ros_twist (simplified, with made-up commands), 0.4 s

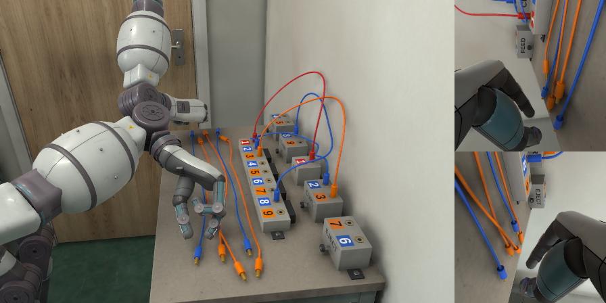R 582 -446 900, -19 -80 -57, 96 -28 8, 8, tips 21 38 153, 24 78 155, 9 55 93. L 628 76 898, 14 81 -57, -99 10 -9, 8, tips 22 -37 153, 24 -78 155, 9 -54 93. Camera 537 -1015 1372, 16 87 -47, 98 -19 -2

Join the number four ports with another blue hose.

right_twist: {linear: {x: -0.002, y: 0.000, z: -0.033}, angular: {x: -0.02, y: 0.00, z: 0.02}}
right_gripper: {position: 0.008}
right_thumb: {thumb_x: 0.000, thumb_y: 0.000, thumb_z: 0.000}
right_index: {index_x: 0.000, index_y: 0.000, index_z: 0.000}
right_middle: {middle_x: 0.000, middle_y: 0.000, middle_z: 0.000}
left_twist: {linear: {x: -0.002, y: 0.001, z: -0.032}, angular: {x: 0.01, y: -0.01, z: 0.01}}
left_gripper: {position: 0.008}
left_thumb: {thumb_x: 0.000, thumb_y: 0.000, thumb_z: 0.000}
left_index: {index_x: 0.000, index_y: 0.000, index_z: 0.000}
left_middle: {middle_x: 0.000, middle_y: 0.000, middle_z: 0.000}
